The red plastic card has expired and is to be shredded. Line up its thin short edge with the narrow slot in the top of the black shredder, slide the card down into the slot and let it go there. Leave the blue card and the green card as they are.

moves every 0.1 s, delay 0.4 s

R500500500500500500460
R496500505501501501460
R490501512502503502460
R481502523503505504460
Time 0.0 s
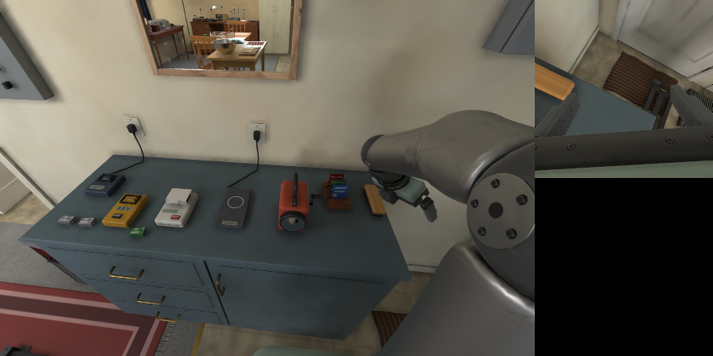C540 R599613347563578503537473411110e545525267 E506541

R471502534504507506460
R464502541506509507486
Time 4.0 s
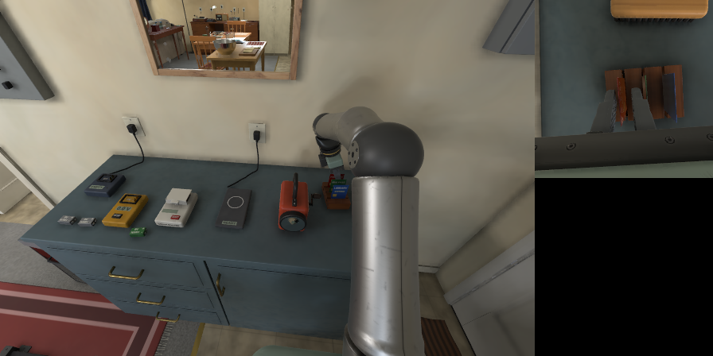C540 R568635401537593500500500400016e546549317 E506541

R500490500
R500482500
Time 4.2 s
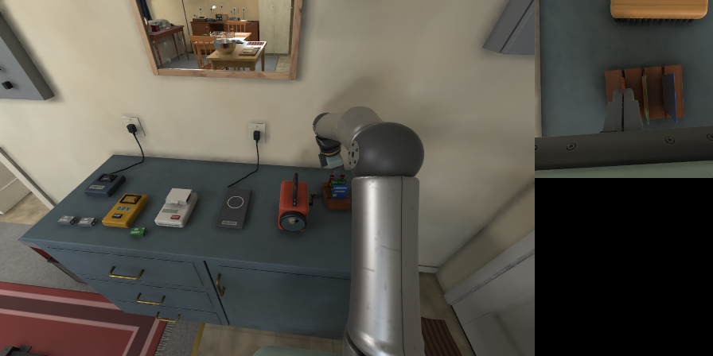C540 R568635401537593500500500400000e546549317 E506541

R500474500
R500468500
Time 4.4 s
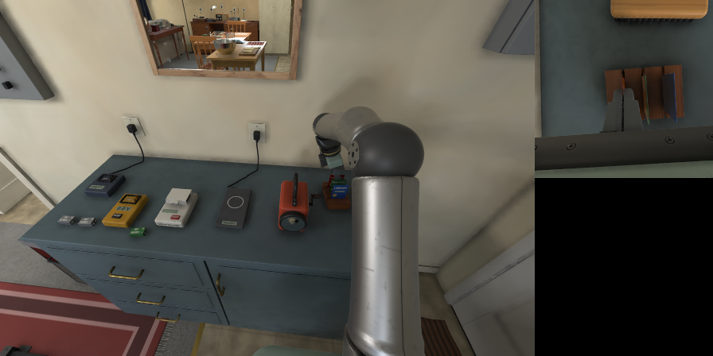C540 R568635401537593500500500400000e546549317 E506541

R500458500
R499450499
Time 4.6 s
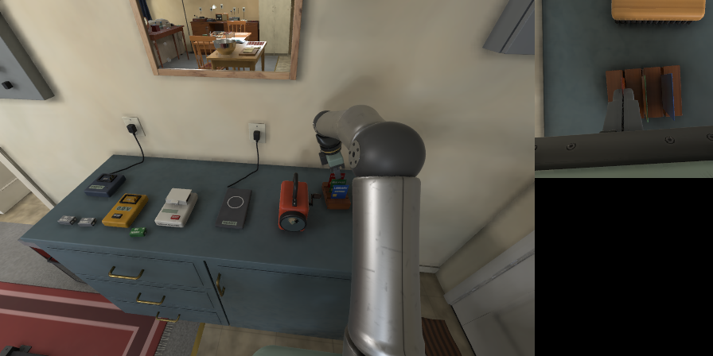C540 R568632401537593500500500400000e546548316 E506541

R499447497501500501500
R498448493502500502500
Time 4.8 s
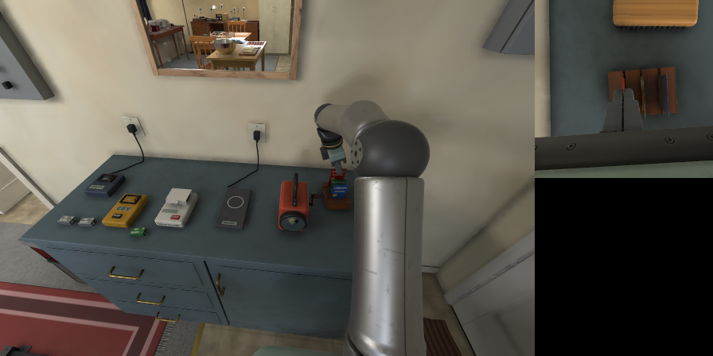C540 R568626401537593500500500400000e546547315 E506541

R496451485505499505500
R494456476509498508500
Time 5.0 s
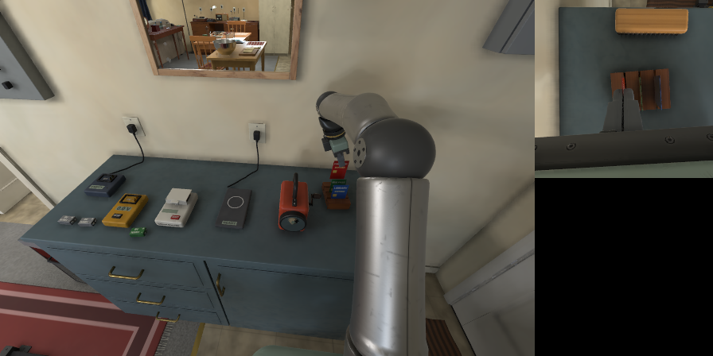C540 R568616401537593500500500400000e546546313 E506541

R493463467513498511500
R490471462514498514500
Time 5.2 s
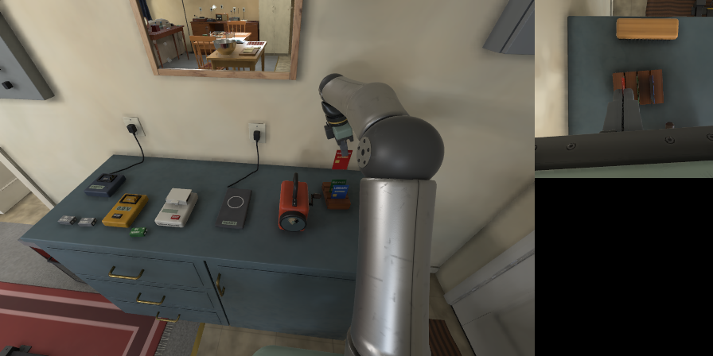C540 R568604400536593501500501400000e546544310 E506541

R490477462513497513500
R491483467512498511500
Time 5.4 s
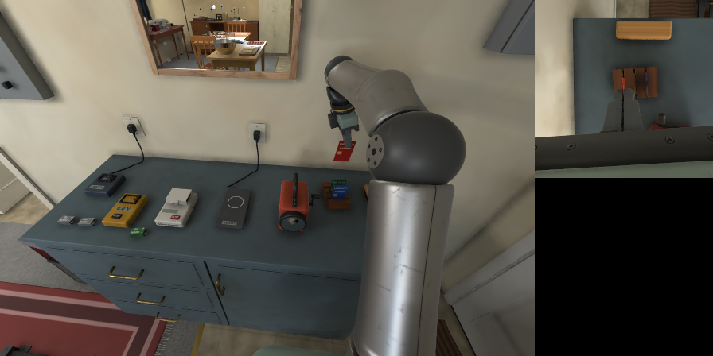C541 R566594396531595506501506400000e546540305 E506541

R493489477509498509500
R496493486505499506500
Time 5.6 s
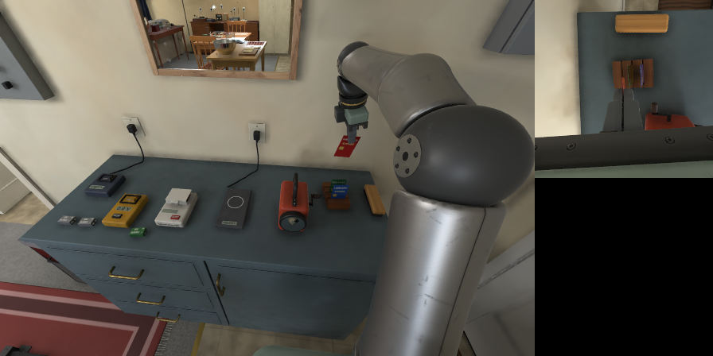C540 R564587389522596517502517401000e547532292 E506541

R499497494502500503500
hold
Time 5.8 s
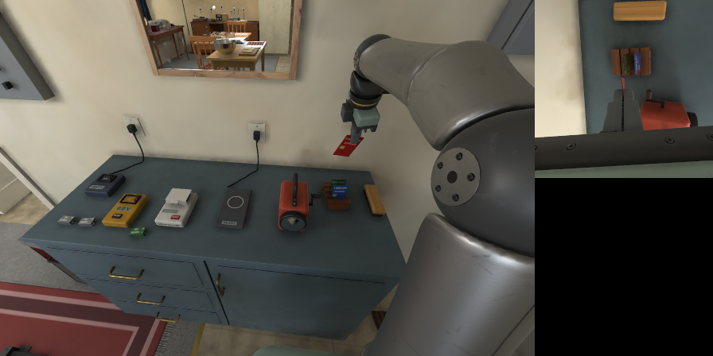C540 R562582381513595527502527404000e546527278 E506541

R500500500
hold
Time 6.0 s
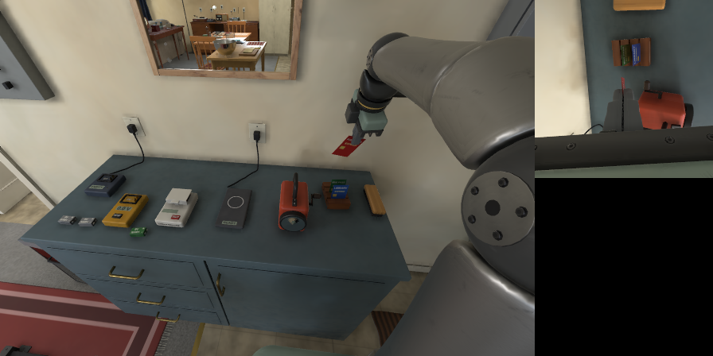C540 R561580376507594533501533406000e545525268 E506541

R500500500 E503501
E520504
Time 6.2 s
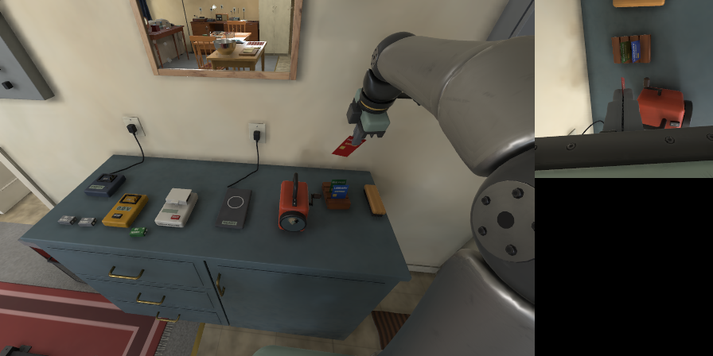C540 R561579375505594534500534406000e545524266 E506541

E547509
E568513
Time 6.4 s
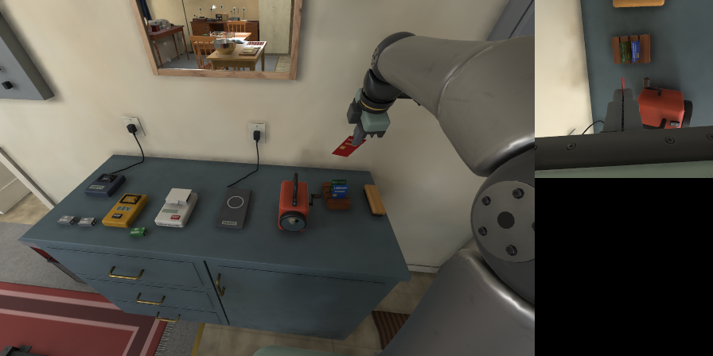C540 R561579375505594534500534406000e545524266 E506541

E570513
E550510
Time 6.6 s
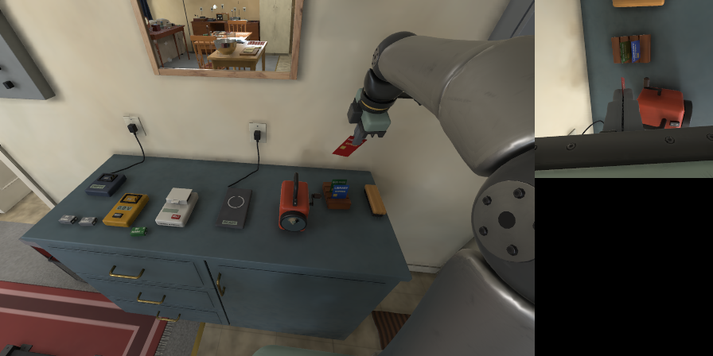C541 R562579375506594534500534406000e545524265 E507541

hold
hold
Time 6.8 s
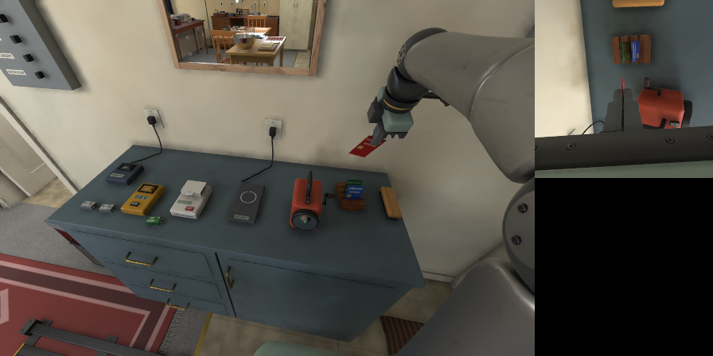C542 R577579368509594533490534406000e549524261 E513543

hold
hold
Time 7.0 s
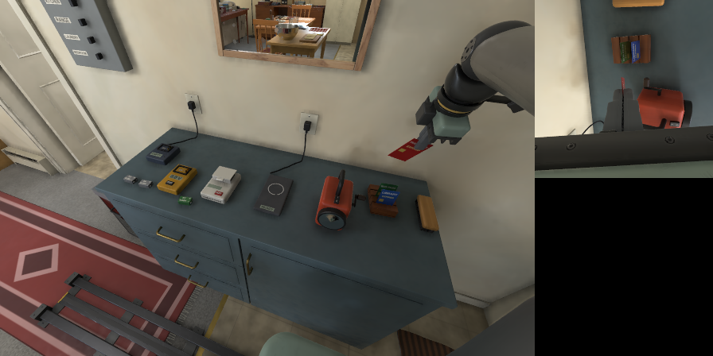C543 R598578354514594531475534409000e553523253 E522544

hold
hold
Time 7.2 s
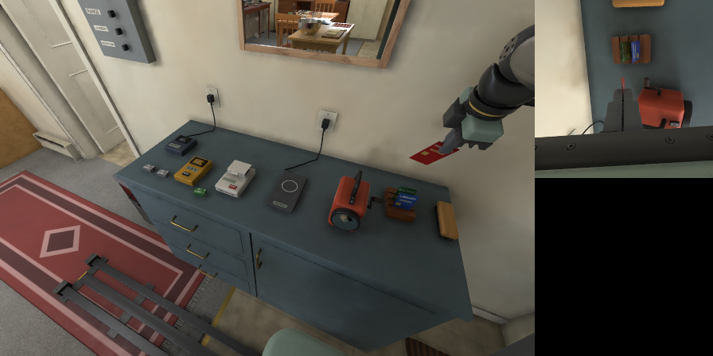C544 R605578349516594530470534411000e554523251 E525545

hold
B500502500
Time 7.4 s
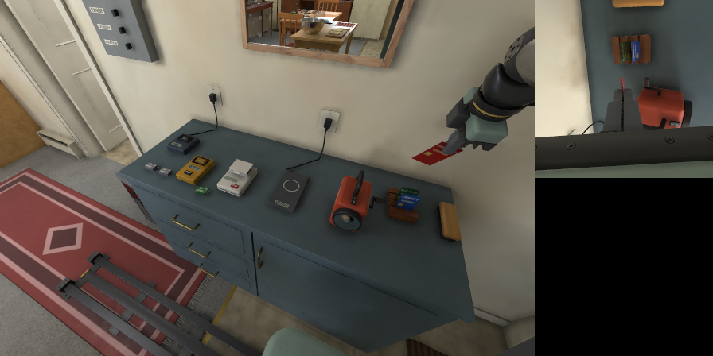C544 R605578349516594530470534411000e554523250 E525545

B500505500
B500509500
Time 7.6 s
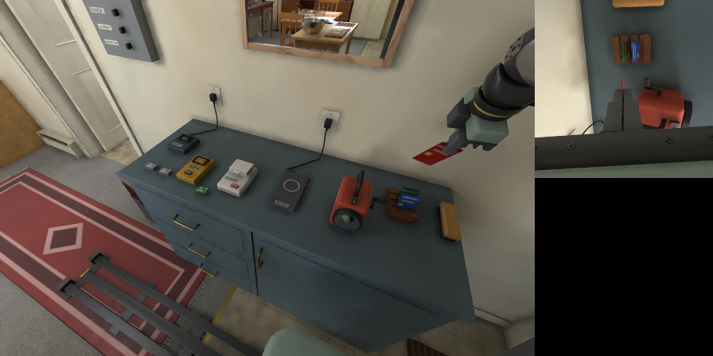C544 R605578349516594530470534411000e554523250 E525545

B500513500
B500517499
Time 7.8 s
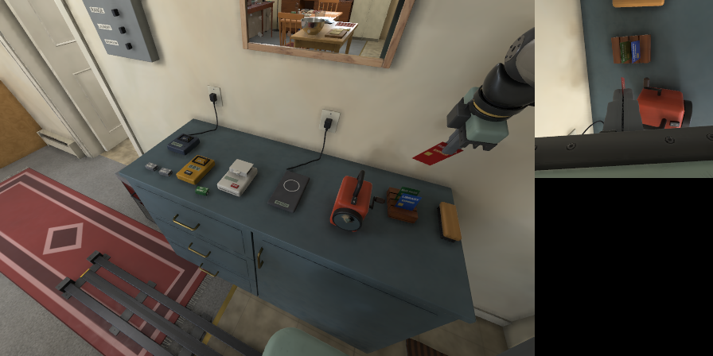C544 R605578349516594530470534411000e554523250 E525545

B500521499
B500524500
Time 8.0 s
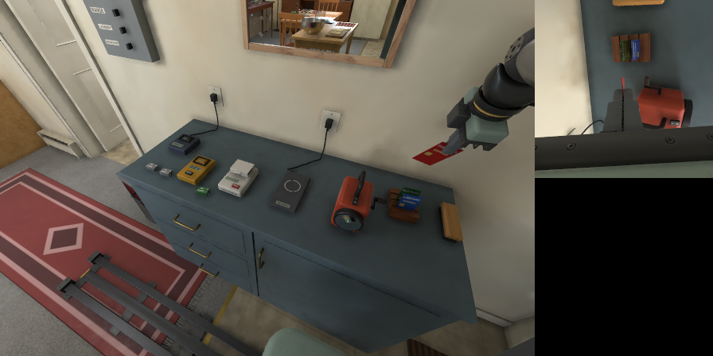C544 R605578349516594530470534411000e555523250 E525545

B500528500
B500532499
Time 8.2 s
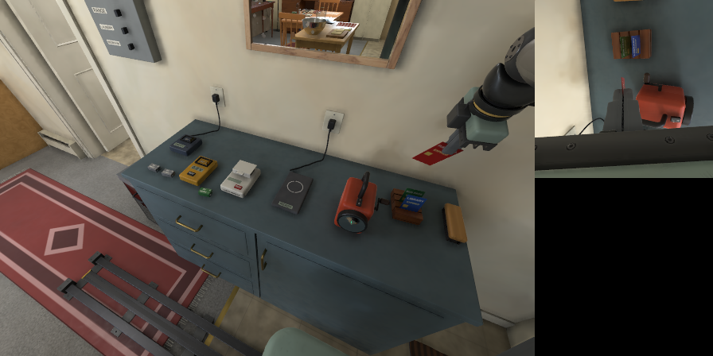C544 R605578349516594530470534411000e555523250 E525545

B500535499
B500538499
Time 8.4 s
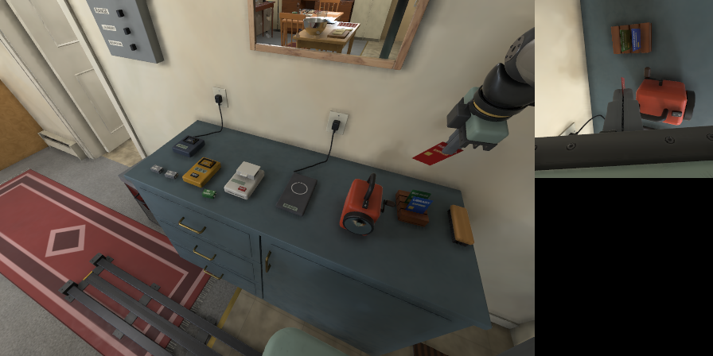C544 R605578349516594530470534411000e556523250 E525545

B500542499
B500545499
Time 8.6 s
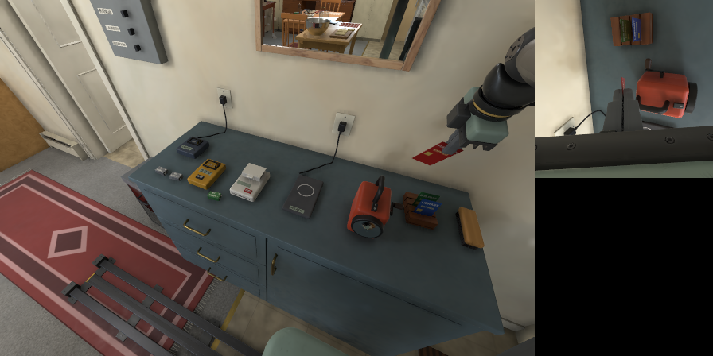C544 R605578349516594530470534411000e556523250 E525545

B500548499
B500551499
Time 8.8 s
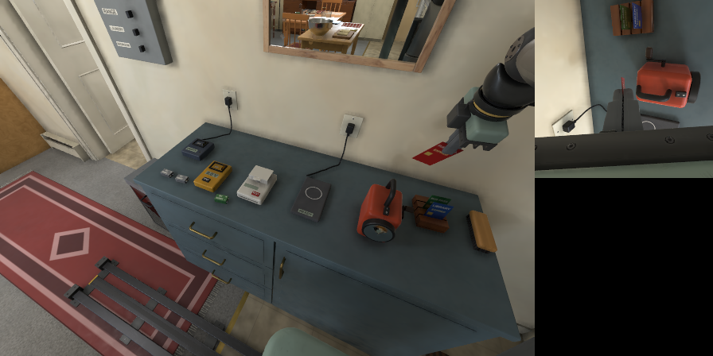C544 R605578349516594530470534411000e556523250 E525545

B499554499
B499557499
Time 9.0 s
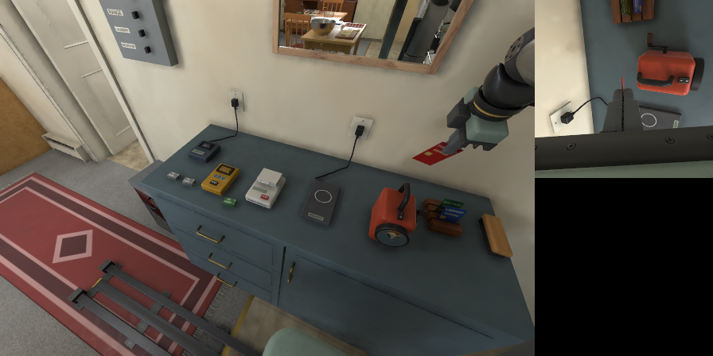C544 R605578349516594530470534411000e557523249 E525545

B500559499
B500561499
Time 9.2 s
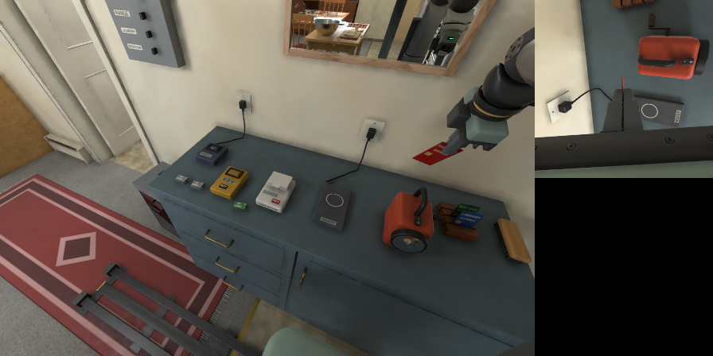C544 R605578349516594530470534411000e557523249 E525545

B499563499
B499566498
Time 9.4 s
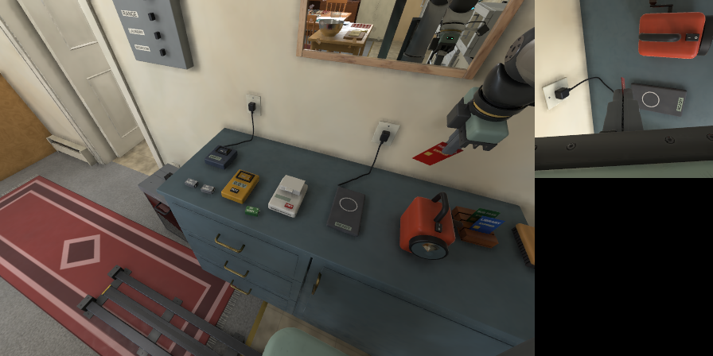C544 R605578349516594530470534411000e557523249 E525545

B500568498
B499569499
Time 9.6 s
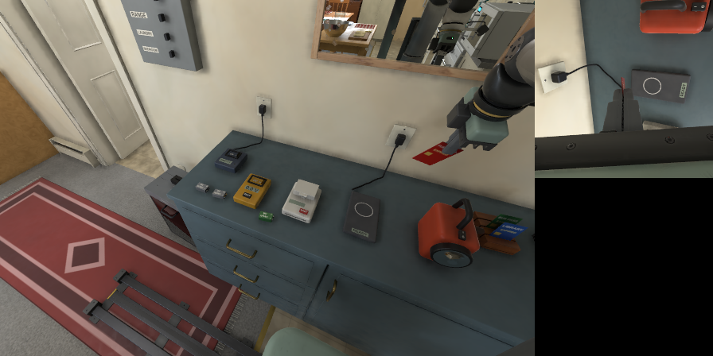C544 R605578349516594530470534411000e557523249 E525545

B499570499
B499571498
